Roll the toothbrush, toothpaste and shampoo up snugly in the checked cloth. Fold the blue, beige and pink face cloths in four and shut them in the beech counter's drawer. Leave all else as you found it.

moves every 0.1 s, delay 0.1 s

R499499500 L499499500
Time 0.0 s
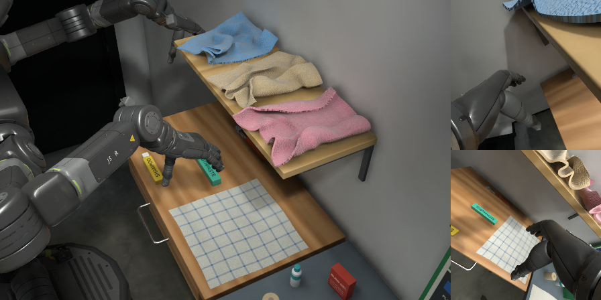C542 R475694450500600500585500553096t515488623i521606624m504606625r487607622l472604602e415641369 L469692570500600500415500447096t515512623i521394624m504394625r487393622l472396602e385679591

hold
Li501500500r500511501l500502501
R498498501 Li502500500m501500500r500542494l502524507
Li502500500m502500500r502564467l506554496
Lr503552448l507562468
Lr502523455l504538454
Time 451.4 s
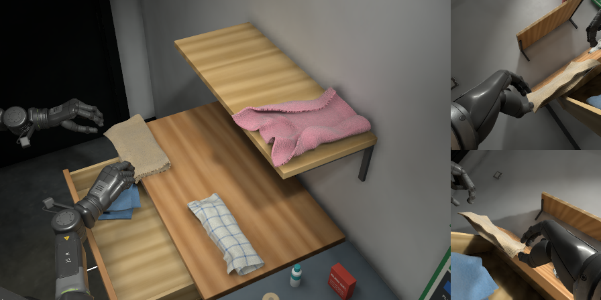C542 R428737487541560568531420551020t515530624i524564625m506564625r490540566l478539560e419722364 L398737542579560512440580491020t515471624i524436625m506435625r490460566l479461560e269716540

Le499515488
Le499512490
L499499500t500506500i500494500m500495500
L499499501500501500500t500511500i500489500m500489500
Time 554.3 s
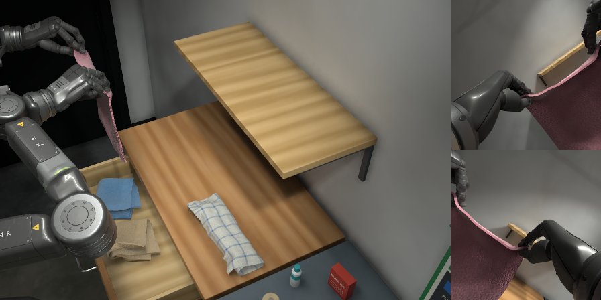C542 R424667490557564552547423543000t515536625i524549625m508550626r490543556l478542551e433669392 L401667536575564516437577486000t515461625i526450626m504452624r490457556l478458551e281673556

R494516509499500501500 L493515508
R495514507499500501500 L495513507500500501500
R496512504 L497512505500500501500
R497509503500500501500 L497510503499500502500
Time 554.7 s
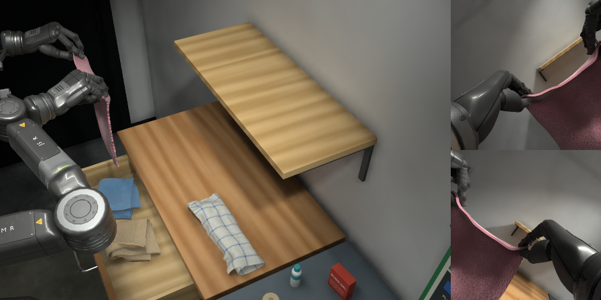C542 R421674494555566551549425545000t515536625i524549625m508550626r490543556l478542551e432672397 L399674540574566516436575486000t515461625i525450626m504452624r490457556l478458551e275674554

R498506501 L498506501
R498504500 L499504501
R499502500499500500500
L499499499
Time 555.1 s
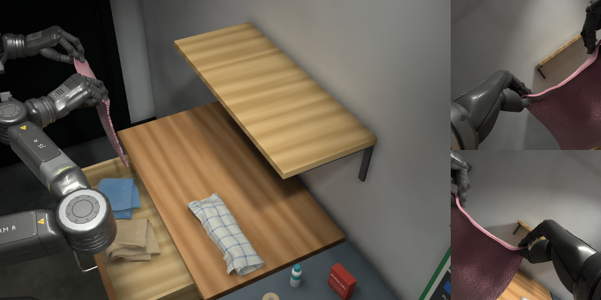C542 R421677495555567550549426545000t515536625i524549625m508550626r490543556l478542551e432674399 L398677541573567515435574486000t515461625i525450626m504452624r490457556l478458551e273675554

R500499499500500500500
R499498498
hold
hold
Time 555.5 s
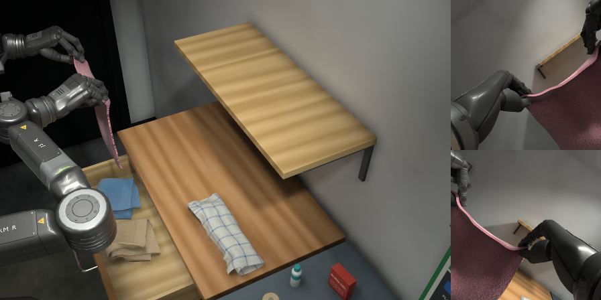C542 R421677495555567550550426545000t515536625i524549625m508550626r490543556l478542551e432675399 L398677541573567515435574485000t515461625i525450626m504452624r490457556l478458551e273675554

R500499498 L500499498
R501499497 L501498497
hold
hold
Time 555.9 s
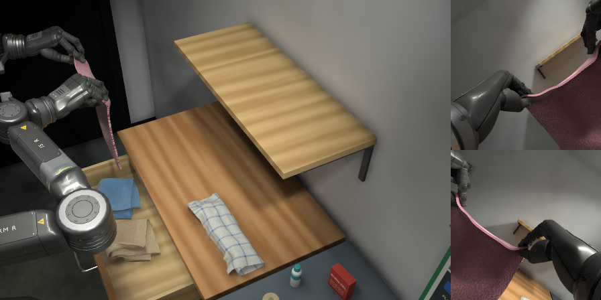C542 R421677495555567550550426545000t515536625i524549625m508550626r490543556l478542551e432675398 L399677540573567515435574485000t515461625i525450626m504452624r490457556l478458551e273675554

hold
hold
hold
hold
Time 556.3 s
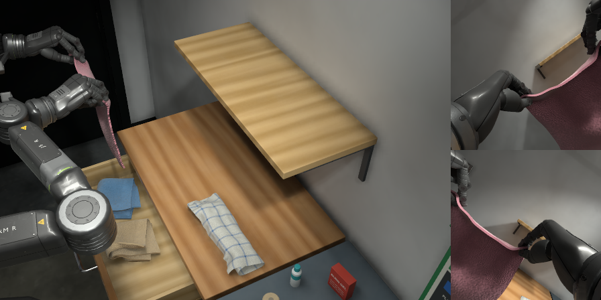C542 R421677495555567550550426545000t515536625i524549625m508550626r490543556l478542551e432675398 L399677540573567515435574485000t515461625i525450626m504452624r490457556l478458551e274675554

hold
hold
hold
hold
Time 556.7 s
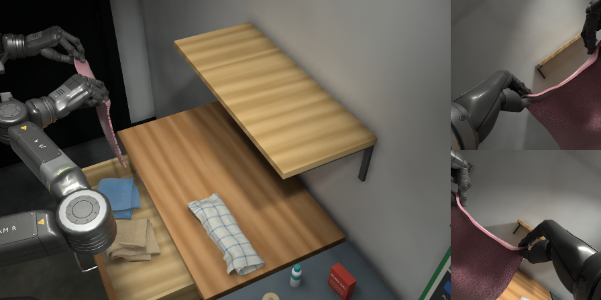C542 R421677495555567550550426545000t515536625i524549625m508550626r490543556l478542551e432675398 L399677540573567515435574485000t515461625i525450626m504452624r490457556l478458551e274675554

hold
hold
hold
hold
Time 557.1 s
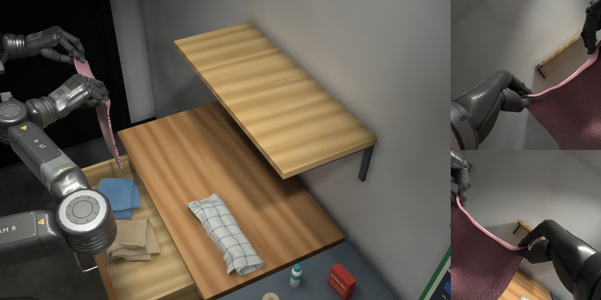C542 R421677495555567550550426545000t515536625i524549625m508550626r490543556l478542551e432675398 L399677540573567515435574485000t515461625i525450626m504452624r490457556l478458551e274675554

hold
hold
hold
hold
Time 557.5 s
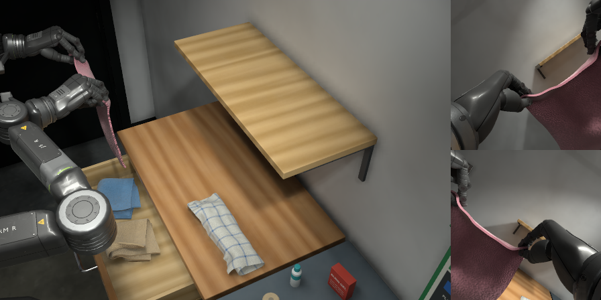C542 R421677495555567550550426545000t515536625i524549625m508550626r490543556l478542551e432675398 L399677540573567515435574485000t515461625i525450626m504452624r490457556l478458551e274675554

hold
hold
hold
hold
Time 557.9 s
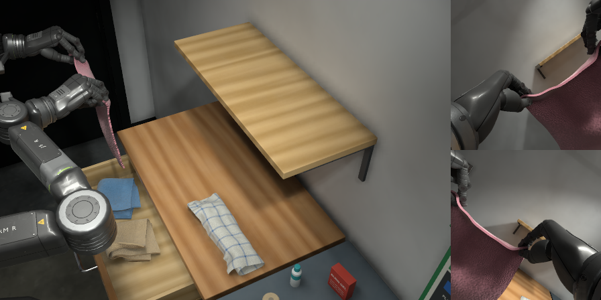C542 R421677495555567550550426545000t515536625i524549625m508550626r490543556l478542551e432675398 L399677540573567515435574485000t515461625i525450626m504452624r490457556l478458551e274675554

hold
hold
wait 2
R499501498 L499501499
R499504498 L499504499
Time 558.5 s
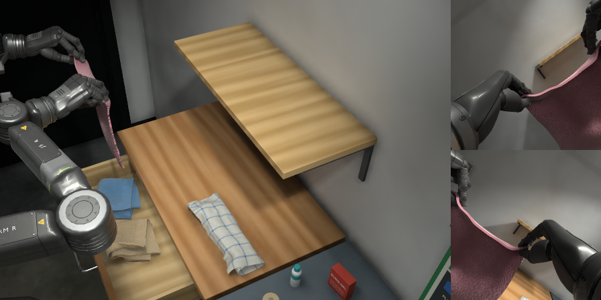C542 R421677495555567550550426545000t515536625i524549625m508550626r490543556l478542551e432675398 L399677540573567515435574485000t515461625i525450626m504452624r490457556l478458551e274675554

R499509498500501500500 L499507498
R499512498500501501500e500504502 L498510498501500501500
R499516498499501501500 L498514498
R499518498499501501500 L498516499500500502500
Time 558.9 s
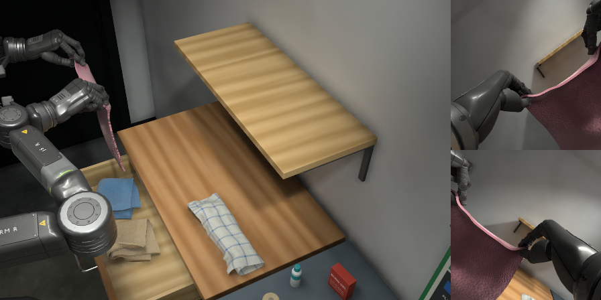C542 R421680495555567550550426545000t515536625i524549625m508550626r490543556l478542551e432676398 L398680540572567516434574486000t515461625i525450626m504452624r490457556l478458551e273675554

R499517498499501501500 L499515499
R499518498499501501500 L499515498500500501500
R500516499499501501500 L499515498500500501500
R500515499499501501500e499506501 L499513499500500502500
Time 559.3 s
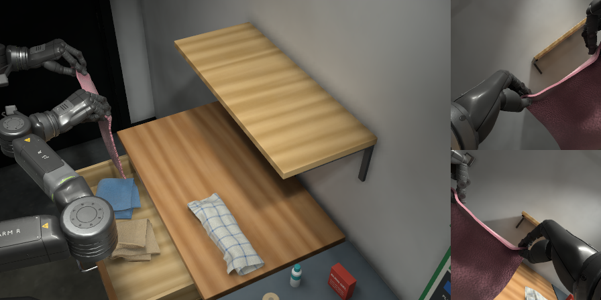C542 R421688494554569548552428545000t515536625i524549625m508550626r490543556l478542551e432681399 L398688540571569516433573486000t515461625i526450626m504452624r490457556l478458551e272676553

R500513498499501501500i496488495e499504501 L500512499
R500511498e499505500 L501511499500500502500
R504511500499500501500t502527490e500506499 L503511501
R508510502499500501500i494490496e500504498 L507509503500499501500
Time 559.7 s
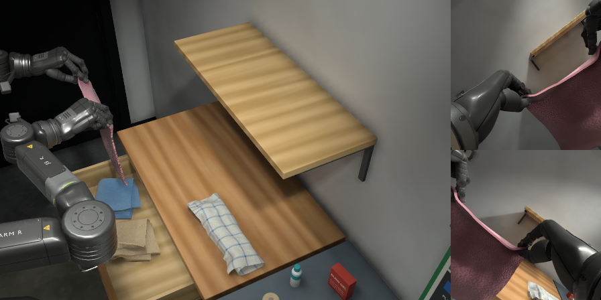C542 R421695494554570546554429546000t516536625i526548625m509550626r490543556l478542551e432684399 L398694540569571515431571485000t515461625i526450626m504452624r490457556l478458551e273676553

R512509505499500502500 L511509504499500502500
R514507506499500502500t502527489m496487493 L514507506499500502500
R515507506i495489495 L514506507500500502500
R514506505499500501500 L514505506
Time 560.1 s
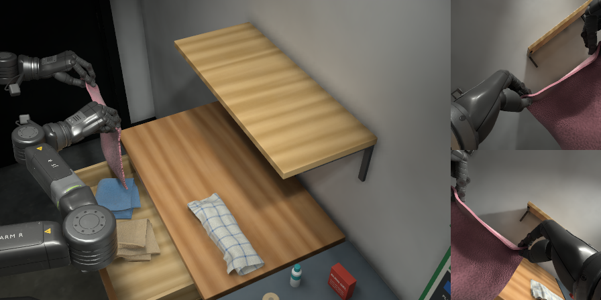C542 R425699497552573545555431547000t515536626i525548625m509551626r490543556l478542551e432685398 L402698543567572515429569484000t515461625i526450626m504452624r490457556l478458551e277677555

R514504505499500501500 L514504506500500501500
R513503505499500501500 L514504506500500502500
R513503506499500501500e500497500 L514503505500500502500e515497504
R514503506499500501500 L513503506
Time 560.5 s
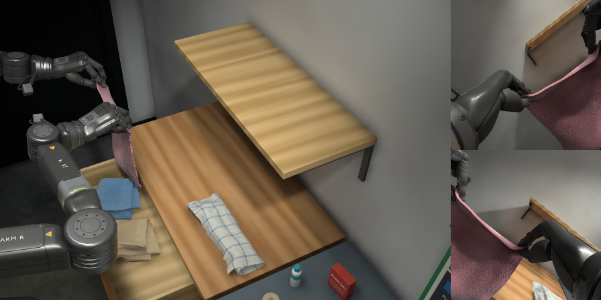C542 R431702499551574544556433548000t516537625i526549625m509551626r490543556l478542551e432687397 L409701546565574515427567484000t515461625i526450626m504452624r490457556l478458551e284678557

R514503506499500501500 L513503506500500501500
R513504505499500501500 L513504506499500502500
R512503505499500501500 L514503506
R512504505499500501500 L513504505500500502500
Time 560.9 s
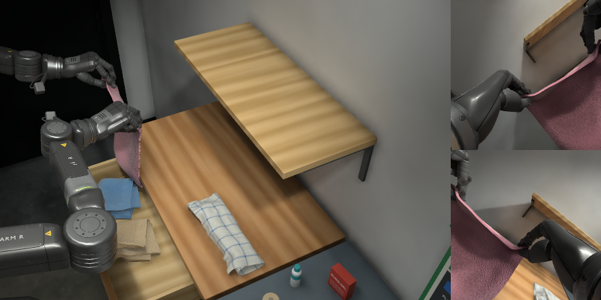C542 R437704503550576542558435549000t516537625i526549625m509551626r490543556l478542551e432686397 L415703549564576514426565484000t515461625i526450626m504452624r490457556l478458551e290677558

R512505505499500501500 L512505505
R512506504499500501500e500499502 L512505505500500502500
R512506504499500502500 L513506505
R512506505 L513507505500499501500
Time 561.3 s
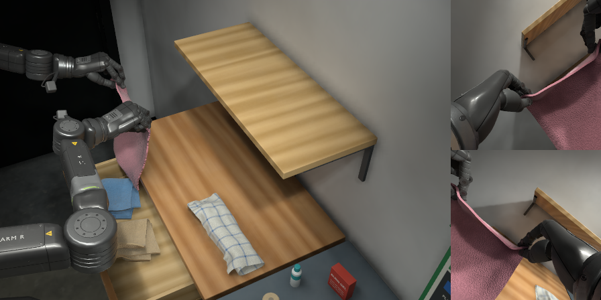C542 R443707505548577541559437550000t516537625i526549625m509551626r490543556l478542551e432687398 L420706551562578513424563484000t515461625i526450626m504452624r490457556l478458551e296677559

R512507505500500501500 L512507505500499501500
R511508505499500501500 L511508506500500502500
R511508504499500501500 L511508505
R511508504499500501500 L512508505500500502500e515498500
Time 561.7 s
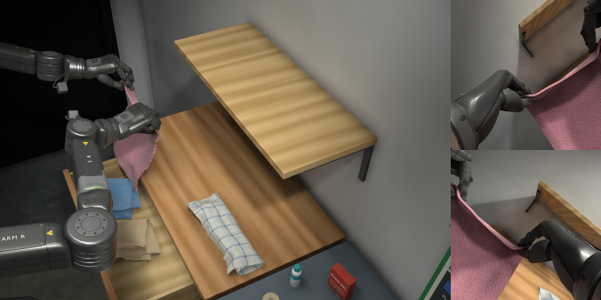C542 R448711508547579540560439551000t516537625i526549625m509551626r490543556l478542551e431688399 L426710554560579513423561483000t515461625i526450626m504452624r490457556l478458551e301678559

R511507504499500502500 L512508505500500502500e515496500
R511507505498500502500 L511507505500500503500e514497500
R511508504498500502500 L510508504499500503500e513500500
R511508504498500502500e499499505 L511508504499500502500e514500499
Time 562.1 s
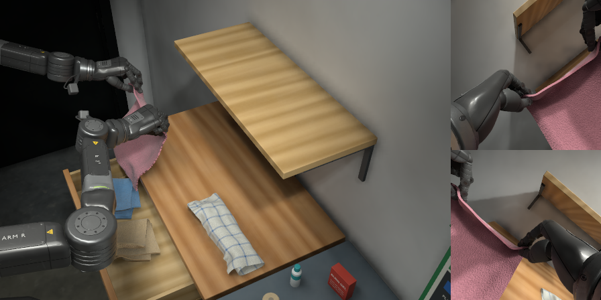C542 R453715510544581538562442553000t516537625i526549625m509551626r490543556l478542551e431689400 L431714557557581513421559483000t515461625i526450626m504452624r490457556l478458551e307677559

R511507504e498499505 L511508505500500502500
R510507505e497501506 L511508505
R510510504 L510510505
R511510504500500500500 L511511504
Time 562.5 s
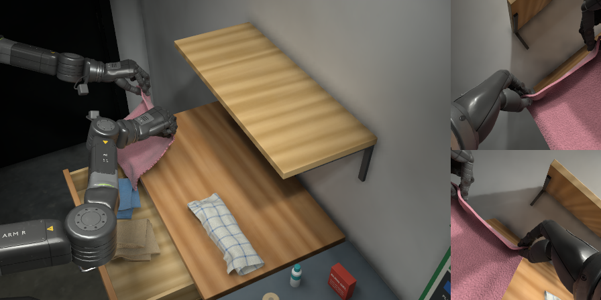C542 R458719513543583536563444554000t516537625i526549625m509551626r490543556l478542551e430689402 L436718559555583512419556483000t515461625i526450626m504452624r490457556l478458551e313677559

R510510504 L511511504
R510509504 L511510505
R510508503 L510509505
R511507503 L511506504
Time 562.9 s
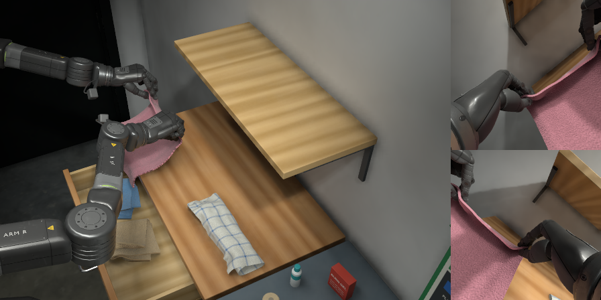C542 R462724515543583536563444554000t516537625i526549625m509551626r490543556l478542551e429691405 L441724562555583512419556482000t515461625i526450626m504452624r490457556l478458551e318681558

R511505504 L512504505
R511502505 L512502505
R510501504 L511501505
R509500503 L509500504
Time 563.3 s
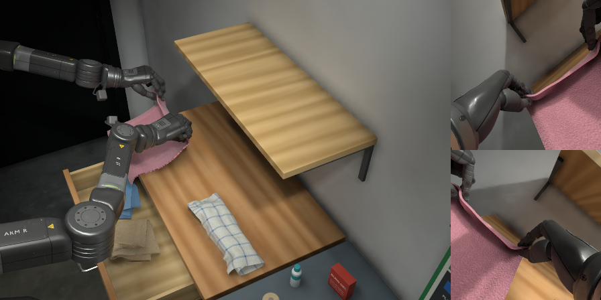C542 R467726517543583536563444554000t516537625i526549625m509551626r490543556l478542551e428693407 L446726564555583512419556482000t515461625i526450626m504452624r490457556l478458551e323682557

R506499502 L506499502
R503498501 L504498501
L502498500
hold
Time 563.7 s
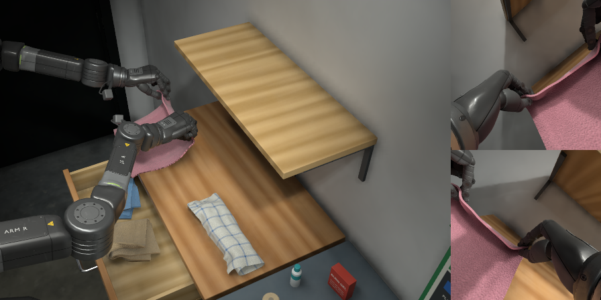C542 R470727519543583536563444554000t515537625i526549625m509551626r490543556l478542551e427693409 L449727566555583512419556482000t515461625i526450626m504452624r490457556l478458551e327682556

R500499498
hold
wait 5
R499497498 L498497499
R497496498 L497496498
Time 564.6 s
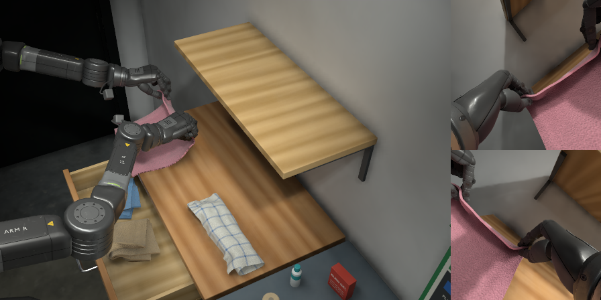C542 R470727519543583536563444554000t516537625i526549625m509551626r490543556l478542551e427693409 L450727566555583512419556482000t515461625i526450626m504452624r490457556l478458551e327682556

R495494497501500499500e502496498 L496494497501500499500
R494493496 L494492497501499498500
R492491495501500498500 L492491496500499498500
R490490494502500498500 L490489495500500498500
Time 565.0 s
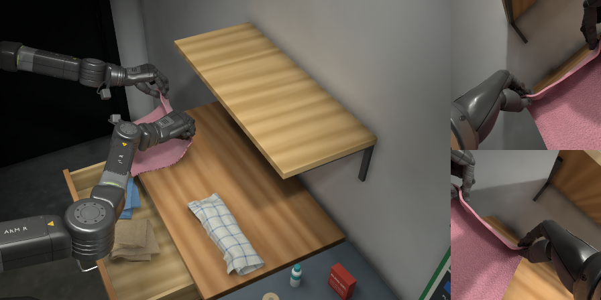C542 R469725518544582537562443553000t516537625i526549625m509551626r490543556l478542551e428692408 L448725565556582513420558482000t515461625i526450626m504452624r490457556l478458551e325683557

R489491493502500498500 L489491494500500498500
R489492493502500498500 L489492494501500497500
R488493493 L489494494
R488494493502500498500 L488494494501500498500
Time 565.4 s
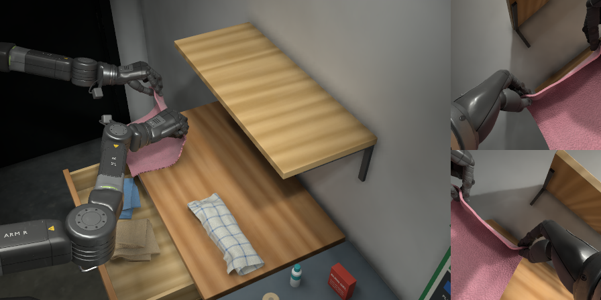C542 R464721516546580539561439552000t516537625i526549625m509551626r490543556l478542551e429692405 L443721563559580514422560483000t515461625i526450626m504452624r490457556l478458551e319684558

R488495493502500498500 L488494493500500497500
R487496493502500498500 L487495493500500497500
R487496492501500498500e501500496 L487496494501500497500
R486497492501500498500e501500496 L487497493
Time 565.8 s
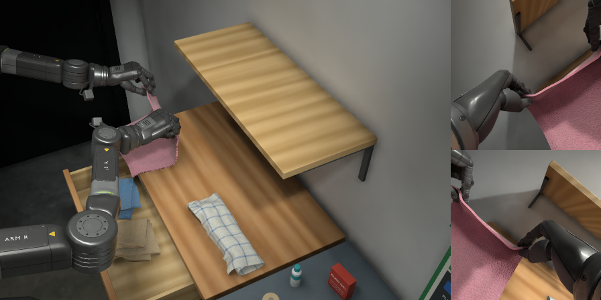C542 R459720513548577542559436550000t516537625i526549625m509551626r490543556l478542551e429694402 L438720561562577514425563483000t515461625i526450626m504452624r490457556l478458551e313686558

R487497493502500498500e500502496 L487498493501501498500
R487500493502500498500e500505496 L487498493501501497500
R487500493502500498500e500506497 L487500493501500497500
R486501493502500498500e499506497 L487501493501500497500
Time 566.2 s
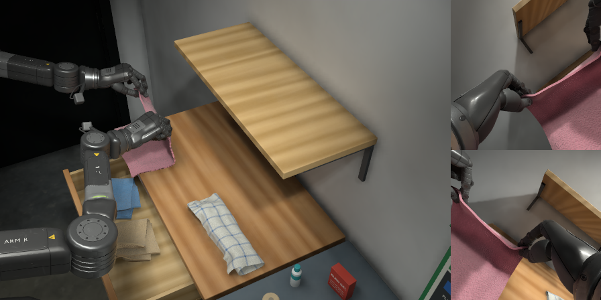C542 R453719511551575543557433548000t516537625i526549625m509551626r490543556l478542551e430694400 L433719558565575515427566484000t515461625i526450626m504452624r490457556l478458551e307688559

R487502493502500497500e499506497 L487501494501500496500
R487503493502500497500 L487502493501500496500
R487503493502500498500 L487504493500500497500
R487501493502500498500 L488502494500500497500
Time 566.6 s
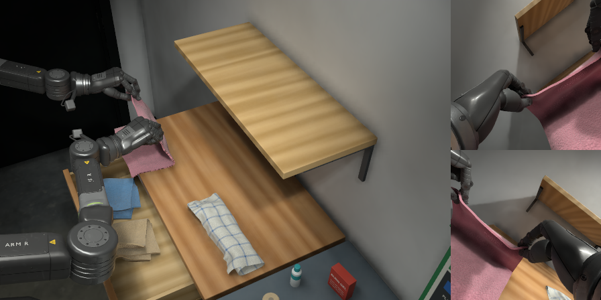C542 R448721508553571545554430546000t516537625i526549625m509551626r490543556l478542551e429697398 L428721556569571516431570485000t515461625i526450626m504452624r490457556l478458551e301692558

R487503493502500498500 L488504494501500497500
R488505494502500498500 L488505494501500497500
R489506494502500498500 L488506494501500497500
R489507494502500498500 L489506494
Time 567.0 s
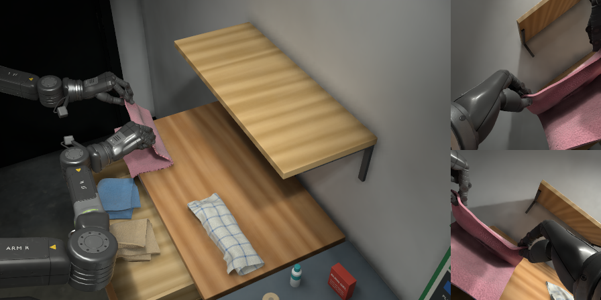C542 R443722506555568548552427544000t515537625i526549625m509551626r490543556l478542551e429701397 L423723554572568516434573485000t515461625i526450626m504452624r490457556l478458551e296695557

R490507494502500497500e498506499 L489507494501500498500e492502498
R490508494e498506500 L490507494501500497500
R491509494502500498500e497507499 L491508494
R491510495502500498500 L491509495500500498500
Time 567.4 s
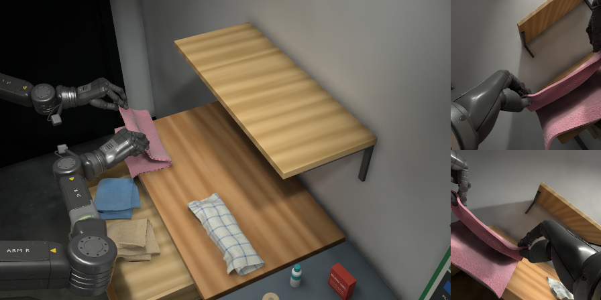C542 R438726504557566549550425543000t515537625i526549625m509551626r490543556l478542551e428704396 L418726552574565517436576486000t515461625i526450626m504452624r490457556l478458551e292697556

R492509495502500498500 L492509495501500497500
R493510496 L493510495
R495508496501500499500 L494509496500500498500
R496507497501500499500 L495507497
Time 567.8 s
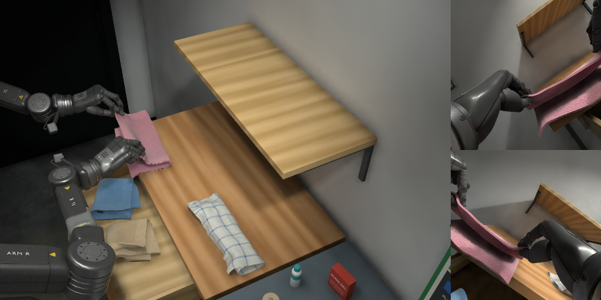C542 R435730503559563551548422541000t515537625i526549625m509551626r490543556l478542551e426708396 L415731550576563517439578486000t515461625i526450626m504452624r490457556l478458551e290699555

R497505497501500499500 L497505497500500499500
R498503498 L498503498
hold
hold
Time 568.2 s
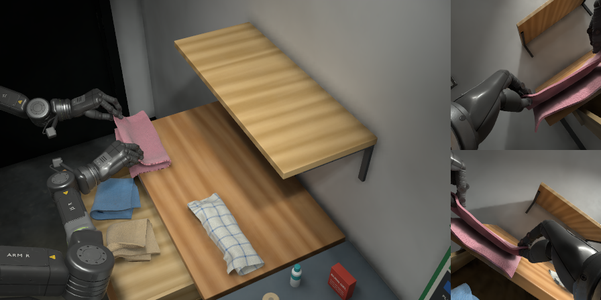C542 R434733502560562551547421540000t515537625i526549625m509551626r490543556l478542551e425710395 L414733550577562517440579486000t515461625i526450626m504452624r490457556l478458551e289701554

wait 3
R499500499 L500500499
R499501499500500499500 L500501499
R499504498 L499503499501500499500
R498505498 L499505499
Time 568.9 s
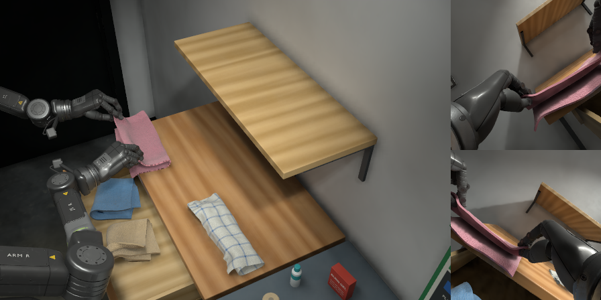C542 R434734502560562551547421540000t515537625i526549625m509551626r490543556l478542551e425711395 L414734550577562517440579486000t515461625i526450626m504452624r490457556l478458551e289701554

R498506498501500499500 L499506499
R498505498 L500505499500501499500
R499506498e499502502 L500505499
R499506499e500501502 L499505499
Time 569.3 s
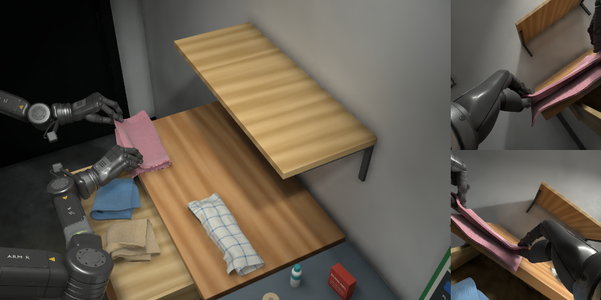C542 R434736502561561552546420539000t515537625i526549625m509551626r490543556l478542551e424712395 L414737550578561517441580487000t515461625i526450626m504452624r490457556l478458551e289703553

R499504499 L499504499
R499502498 L500502499501500499500
R499500498501500499500 L500500499
L499499499500500500500
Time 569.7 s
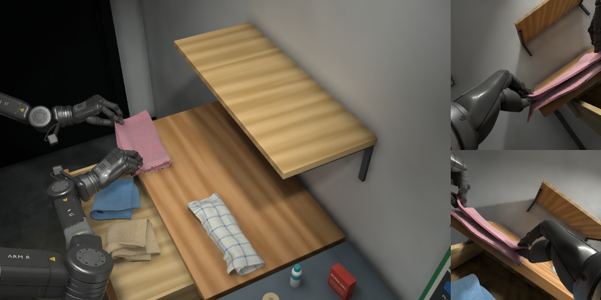C542 R433738502561560552546420539000t515537625i526549625m509551626r490543556l478542551e424713396 L414739550578560517442580488000t515461625i526450626m504452624r490457556l478458551e289705553

R500499499
hold
L500499499
hold
hold
L500499500
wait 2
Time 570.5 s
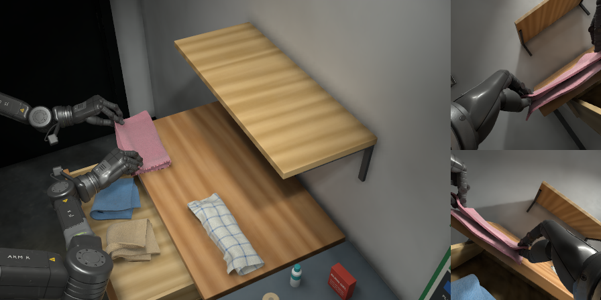C542 R433739502561560552545420539000t515537625i526549625m509551626r490543556l478542551e424713395 L414739550578560517441580488000t515461625i526450626m504452624r490457556l478458551e289705553

hold
Rt502524491i495491496m497489494r499500501l500500501 Lt502477491i495511495m501506496r500500501
R500498499t501511495i498500499m498499497r500499504l501499503 L500498499t501490496i498501499m502497499r500501502l501501503
R500497499t500497499i498512501m498510499r500498508l501498507 L500497499t500505499i499489501m502487501r500502505l501502507
Rt499491499i498511499m499514499r500498505l500498504 L499496498500499500500t500510499i501485501m502483502r500502508l500502505
R500497498t499489500i498515500m498514500r500500502l500499502 L499496499t500513499i499486498m501483502r500501507
